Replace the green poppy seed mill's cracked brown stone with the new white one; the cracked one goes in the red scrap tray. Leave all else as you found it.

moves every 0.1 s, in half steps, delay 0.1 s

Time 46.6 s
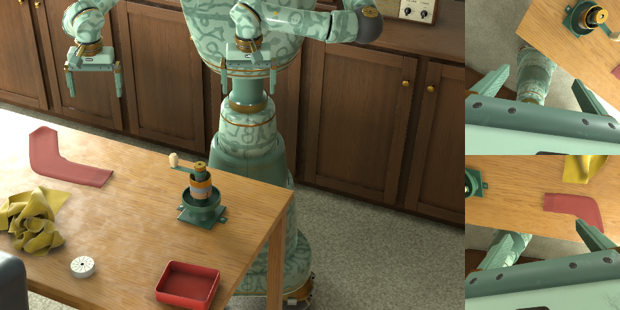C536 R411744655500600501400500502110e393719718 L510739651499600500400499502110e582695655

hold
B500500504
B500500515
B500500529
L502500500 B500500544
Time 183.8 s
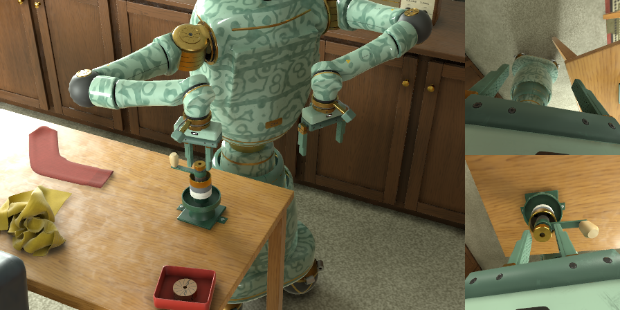C536 R479777619500600500402500521040e410730639 L560784651500600501412500452110e621711686

R500500500500388502500
R500500502500388502500
R500498502500390500500
R500498502500390500500e500494500
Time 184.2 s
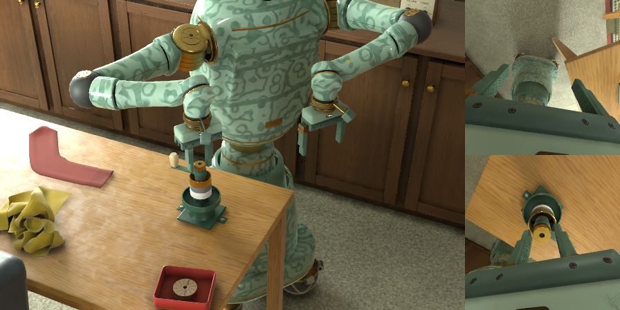C536 R479777619500600500418500443040e410730639 L560784651500600501412500452110e621711686

R500498500500388500500
R500500500498388502500
R500500502498388502500
R500500502500388500500
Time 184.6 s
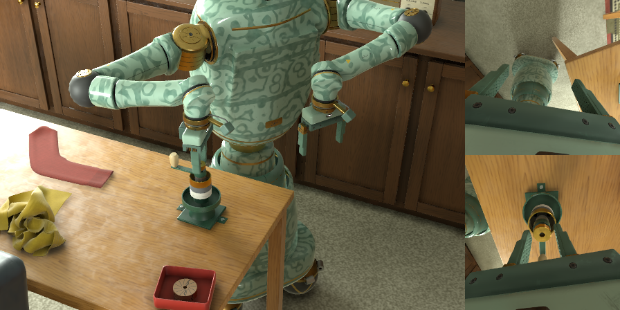C536 R479777619500600500484500401040e410730639 L560784651500600501412500452110e621711686

R500498500500390500500
R500500500500390500500
R500500502500388502500
R500500502500388502500
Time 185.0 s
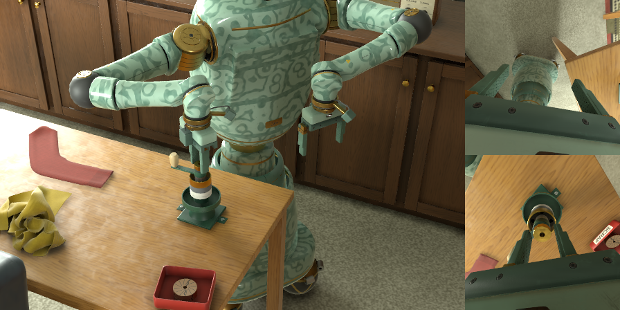C536 R479777619500600500561500420040e410730639 L560784651500600501412500452110e621711686

R500498500498388500500
R500498500500390500500
R498498502500390500500
R500500502500388500500
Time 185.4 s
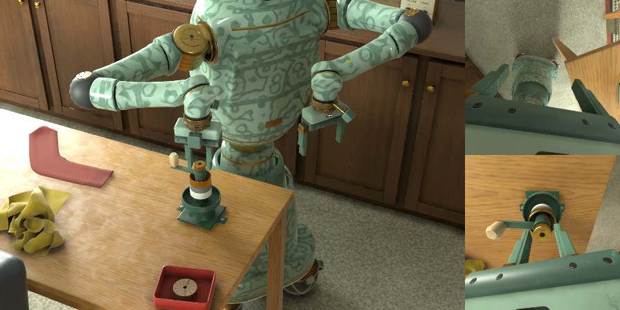C536 R479777619500600500599500489040e410731639 L560784651500600501412500452110e621711686

R500500500498388500500
R500500500500388500500
R500498502500390500500
R500498502500390500500
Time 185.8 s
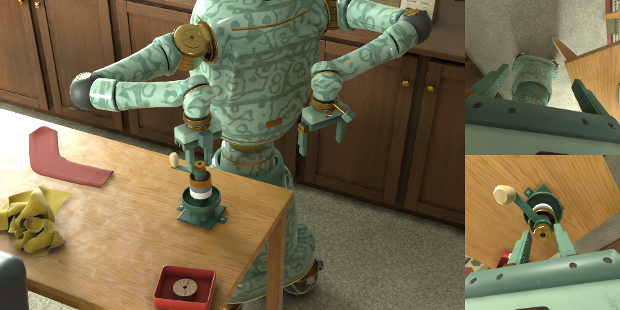C536 R479777619500600500576500565040e410732639 L560784651500600501412500452110e621711686

R500498500498388500500
R500500500498396500500
R500500502500434502500
R500498502500474502500
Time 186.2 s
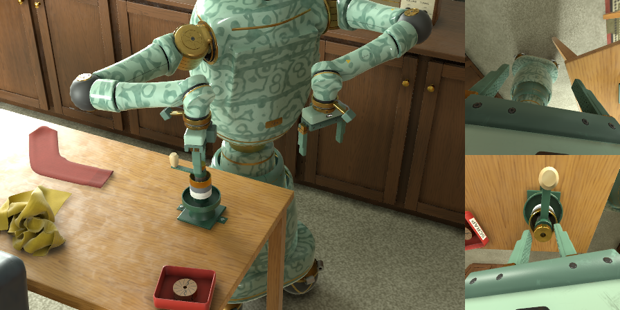C536 R479777619500600500507500600040e410732639 L560784651500600501412500452110e621711686

hold
R500500500500500500477
hold
hold
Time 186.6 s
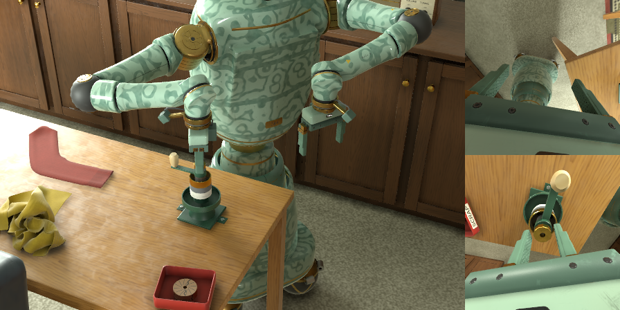C536 R479777619500600500496500600040e410733639 L560784651500600501412500452110e621711686

hold
R500498500500508498500
R500498500500548498500
R500498500500588500500
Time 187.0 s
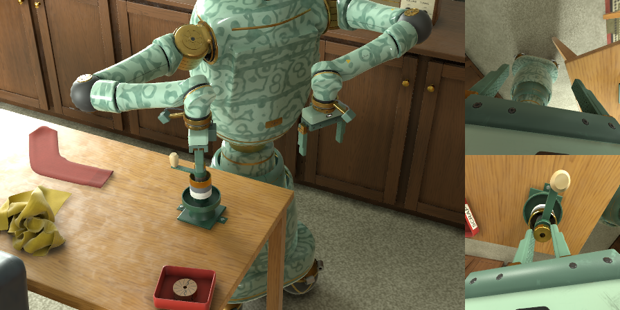C536 R479777619500600500498500600029e410733639 L560784651500600501412500452110e621711686

R500498500500608500500
R500498500500614500500
R500498500500614500500
R500498500500614500500
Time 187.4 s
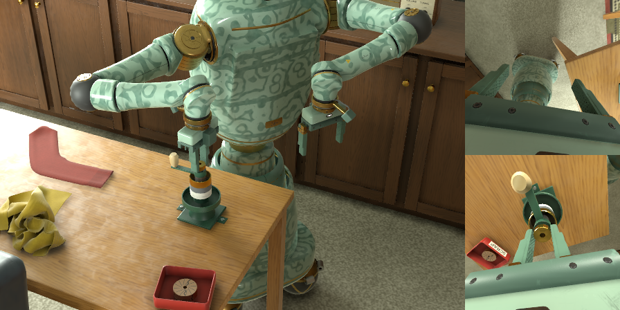C536 R479777619500600500564500577029e410732639 L560784651500600501412500452110e621711686

R500498500500614498500
R500498500500614498500
R500498500500614498500
R500498500500616498500
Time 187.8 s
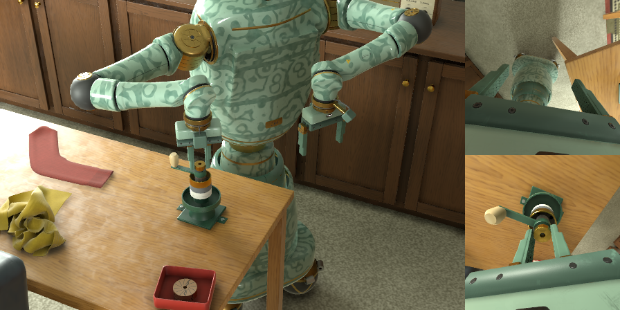C536 R479777619500600500600500505029e410731639 L560784651500600501412500452110e621711686

R500498500500616498500
R498498500500614498500
R498498500500614500500
R498498500500614500500
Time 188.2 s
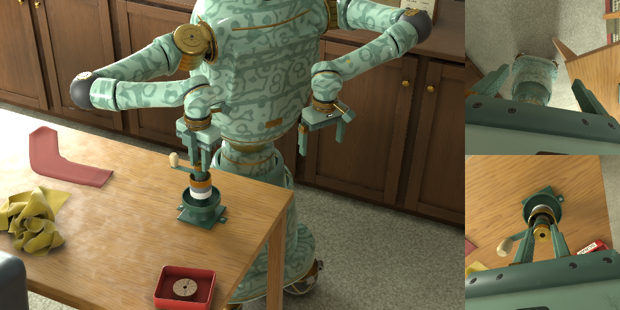C536 R479777619500600501570500429029e410731639 L560784651500600501412500452110e621711686

R498498500500614500500
R498498500500614500500
R498498500500614500500
R498498500500614500500
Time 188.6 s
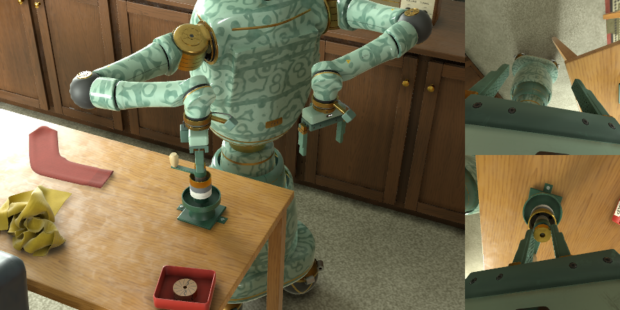C536 R479777619500600501495501400029e410730639 L560784651500600501412500452110e621711686

R498498500500614500500
R498498500500614500500
R498498500500614498500
R498498500500614498500
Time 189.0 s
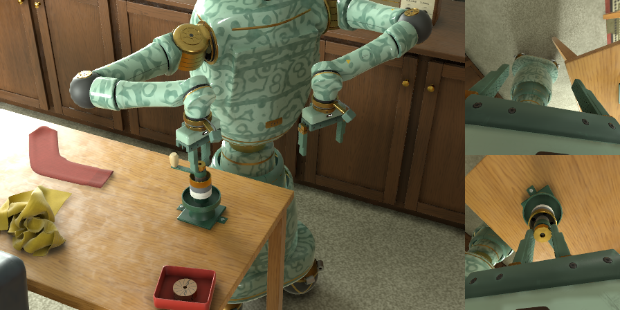C536 R479777619500600501423500436029e410730639 L560784651500600501412500452110e621711686

R498498500500616500500
R500498500500614500500
R500498500500614498500
R500498500500606498500
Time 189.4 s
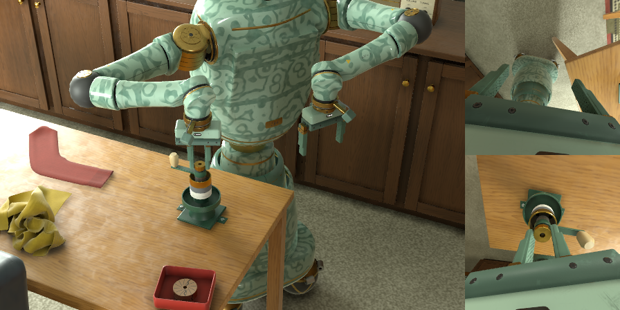C536 R479777619500600500401500514029e410730639 L560784651500600501412500452110e621711686

R498498500500568500500
R500498500498526500500
hold
R500498500500500500500
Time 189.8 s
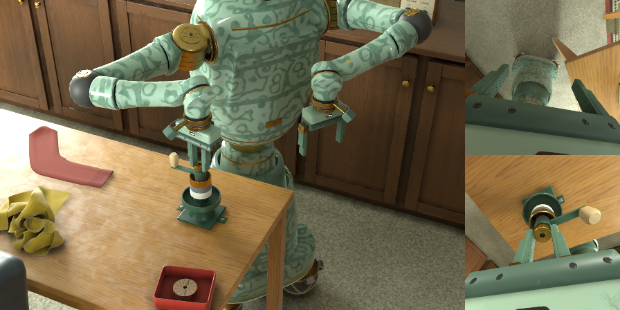C536 R479777619500600500421500561029e410730639 L560784651500600501412500452110e621711686

hold
hold
R500498500500486500511
R500498500498468500500
R500500502500436500500
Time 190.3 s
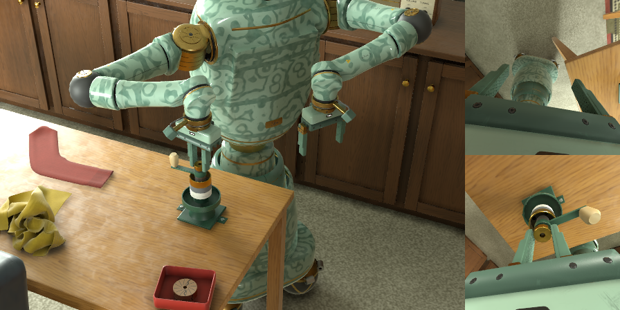C536 R479777619500600500419500558040e410730639 L560784651500600501412500452110e621711686

R498500502500406500500
R500500502500392500500e496494502
R500498502500388500500
R500498502500388500500
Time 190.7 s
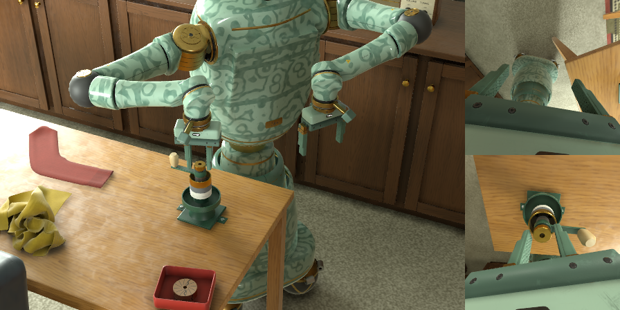C536 R479777619500600500400500502040e410729639 L560784651500600501412500452110e621711686

R500500502500388502500
R500500500500388502500
R500500500500388500500
R500498500500390500500
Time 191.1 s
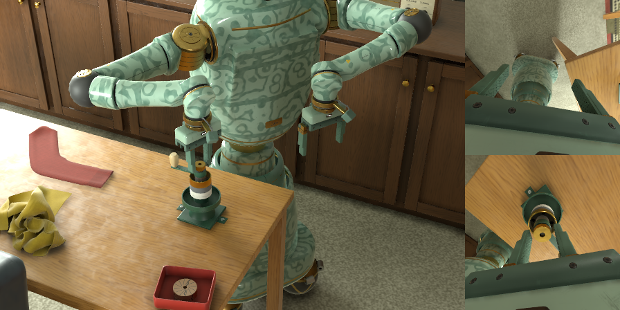C536 R479777619500600500430500428040e410730639 L560784651500600501412500452110e621711686

R500498502498390500500
R500500502498388500500
R500500500500388502500
R500498500500388502500
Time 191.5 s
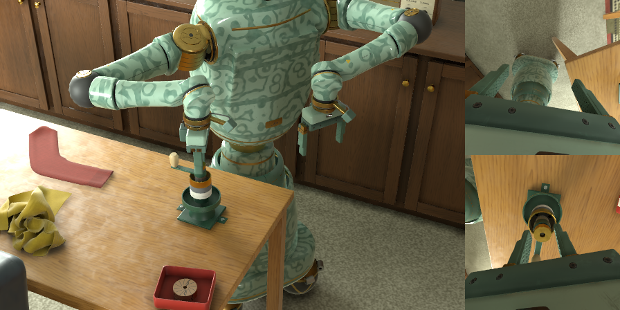C536 R479777619500600500504500400040e410730639 L560784651500600501412500452110e621711686

R500498500500388500500
R498500502500390500500
R498500502498390500500
R500500502498388500500
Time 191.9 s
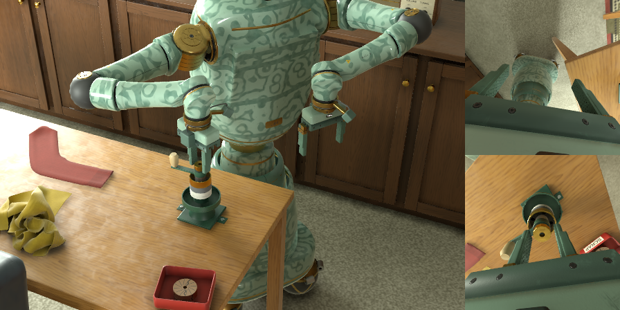C536 R479777619500600501575500434040e410731639 L560784651500600501412500452110e621711686

R500498500500388500500
R500498500500388502500
R500498502500390502500
R500500502500390500500
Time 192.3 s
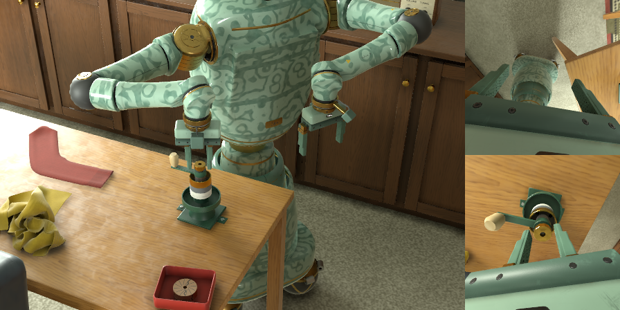C536 R479777619500600500600500509040e410731639 L560784651500600501412500452110e621711686

R500500500500388500500
R500500500500388500500e496494502
R502498502500388500500
R500498502498390500500
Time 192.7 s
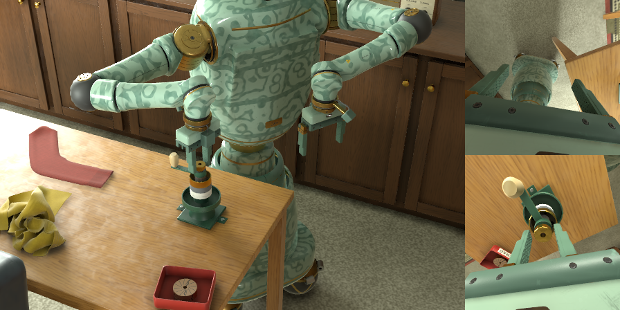C536 R479777619500600500562500579040e410732639 L560784651500600501412500452110e621711686

R500500502500396500500
R500500500500434500500
R500498500500474500500
hold
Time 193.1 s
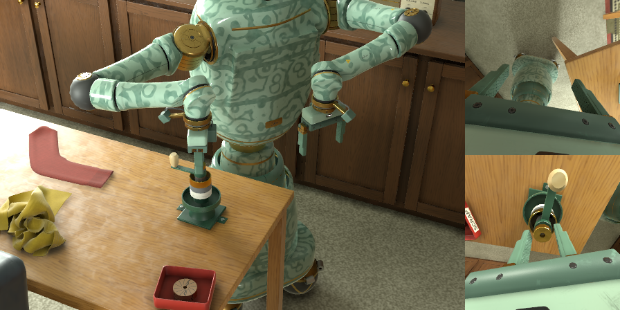C536 R479777619500600500498500600040e410732639 L560784651500600501412500452110e621711686

R500498502500500500477
hold
hold
hold
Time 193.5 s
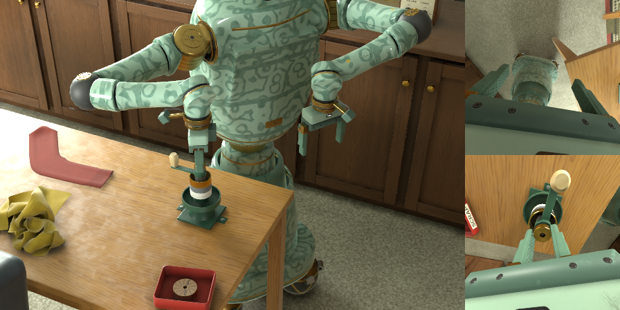C536 R479777619500600500496500600029e410732639 L560784651500600501412500452110e621711686

R500500500500508500500
R500500500500544500500
R500500500500584500500
R500500500500606500500
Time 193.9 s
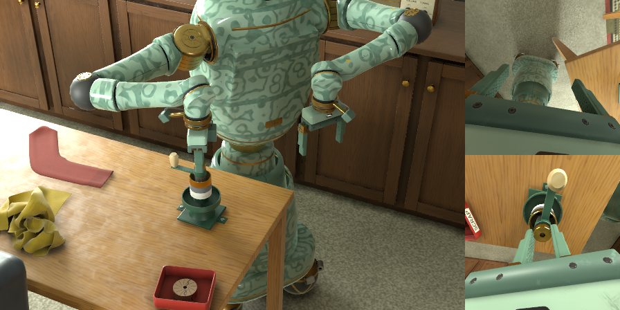C536 R479777619500600500509500600029e410731639 L560784651500600501412500452110e621711686

R500500500500610500500
R500500500500610498500
R500500500500608498500
R500500500500608500500
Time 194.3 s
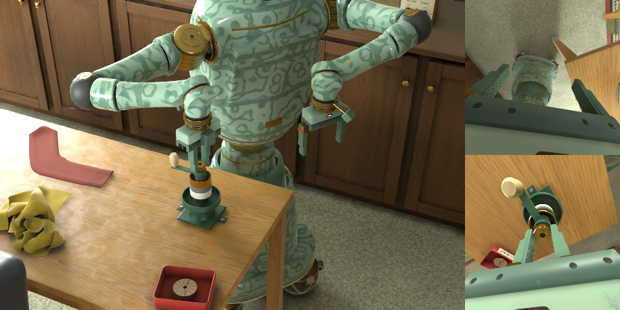C536 R479777619500600500576500564029e410731639 L560784651500600501412500452110e621711686

R500500500500610500500
R500500500500610498500
R500500500500610498500
R498500500500610498500
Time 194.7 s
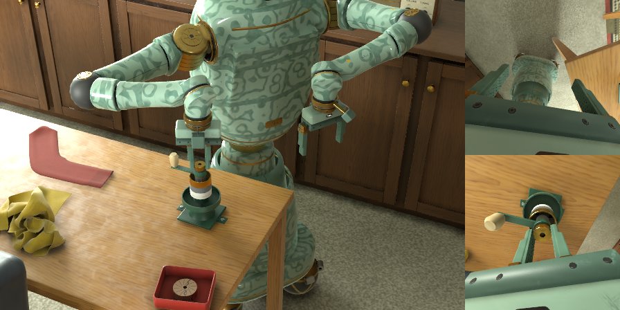C536 R479777619499600500600501491029e410731639 L560784651500600501412500452110e621711686

R498500500500610498500
R500500500500610500500
R500500500500608500500
R500500500500608498500
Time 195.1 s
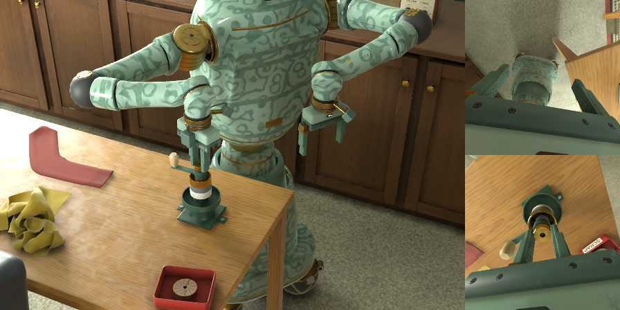C536 R479777619500600501563501422029e410730639 L560784651500600501412500452110e621711686

R498500500500610500500
R498500500500610500500
R498500500500610500500
R498500500500610500500
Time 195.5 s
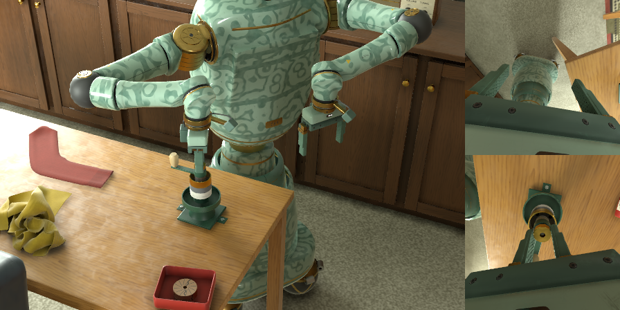C536 R479777619500600501489501401029e410730639 L560784651500600501412500452110e621711686

R498500500500610500500
R498500500500608500500
R500500500500608500500
R500500500500610500500
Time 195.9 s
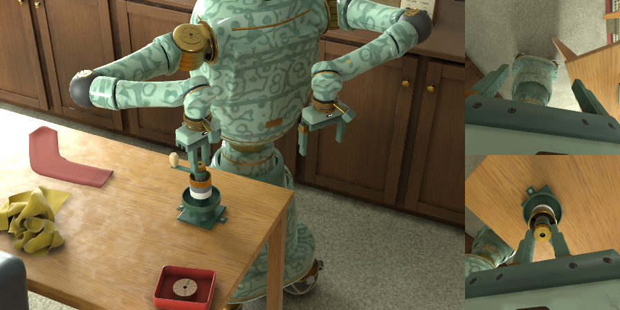C536 R479777619500600501421500439029e410730639 L560784651500600501412500452110e621711686

R500500500500606498500
R498500500498588498500
R498500500500570500500
R500500500500560500500
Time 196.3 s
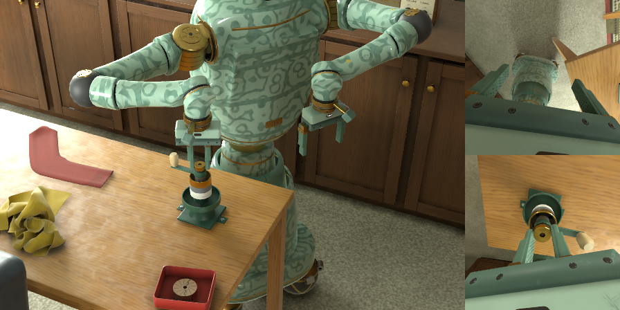C536 R479777619500600500400500507029e410730639 L560784651500600501412500452110e621711686

R500500500500558498500
R500500500500558498500
R500500500498554500500
R500500500498536500500
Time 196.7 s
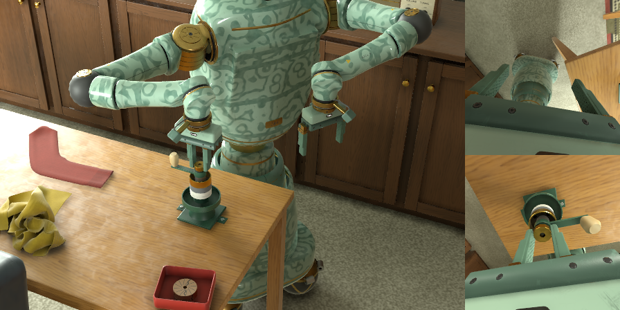C536 R479777619500600501412500548029e410729639 L560784651500600501412500452110e621711686

R500500502
hold
hold
R500500502500502500517
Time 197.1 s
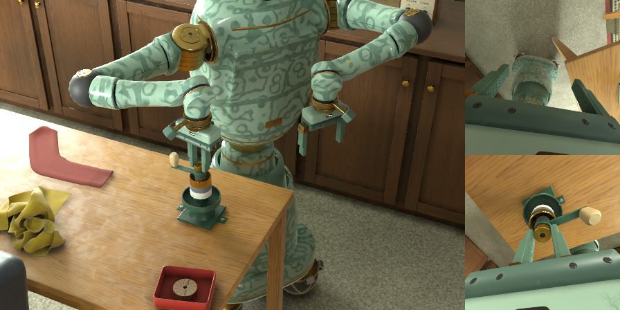C536 R479777619500600500420500561029e410729639 L560784651500600501412500452110e621711686

hold
hold
hold
R500484500
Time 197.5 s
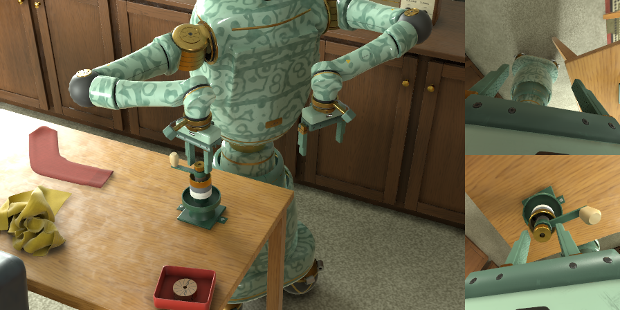C536 R479777619500600500421500561046e410729639 L560784651500600501412500452110e621711686

R500458500
R512432497500492500505
R532418494500480500500e539490457
R561420486500470500506e565476436
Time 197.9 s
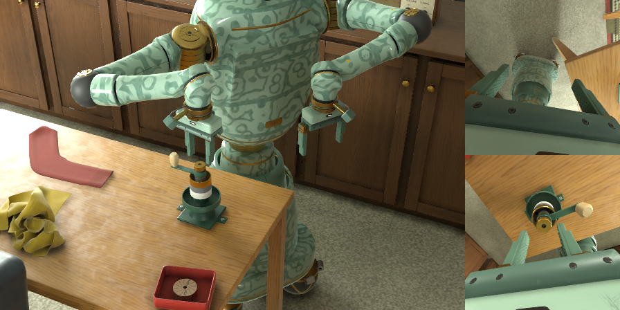C536 R481767619500600500419500558051e411729637 L560784651500600501412500452110e621711686

R586434480500466500500e583464428
R602448475500464500504e595454431
R606460475500464500500e600450441
R596472477500470500500e591454456
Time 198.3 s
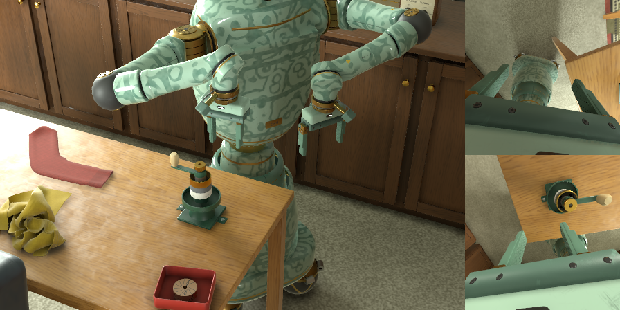C536 R499755614500600500407500536060e428722623 L560784651500600501412500452110e621711686

R576482481500476500500e568464473
R547488489498484498500
R520494497
hold
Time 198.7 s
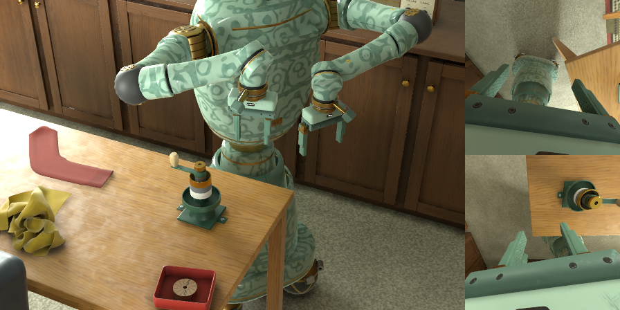C536 R513751611500600500402500522060e443714617 L560784651500600501412500452110e621711686

R500500500
R500500500500500500500
hold
hold
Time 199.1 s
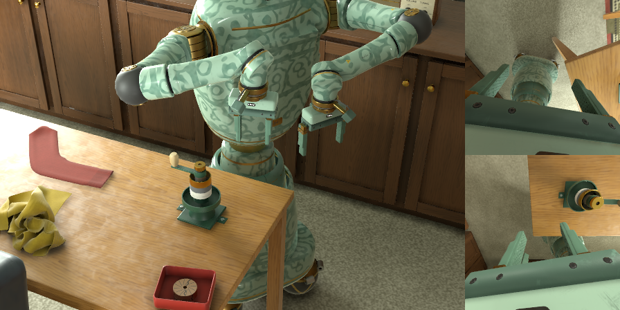C536 R513751611500600500402500522060e443714617 L560784651500600501412500452110e621711686

hold
hold
hold
hold
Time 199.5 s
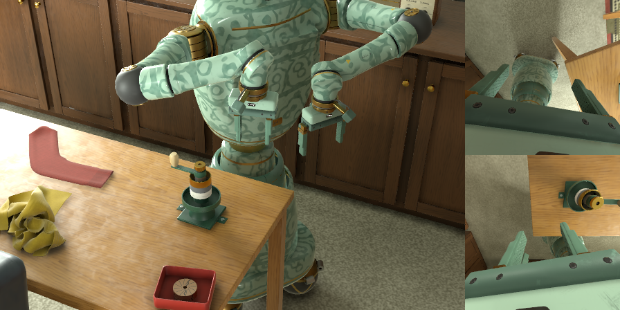C536 R513751611500600500402500522060e443714617 L560784651500600501412500452110e621711686

hold
hold
hold
hold
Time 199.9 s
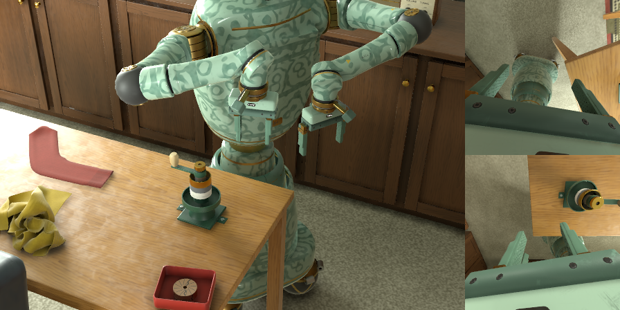C536 R513751611500600500402500522060e443714617 L560784651500600501412500452110e621711686

done
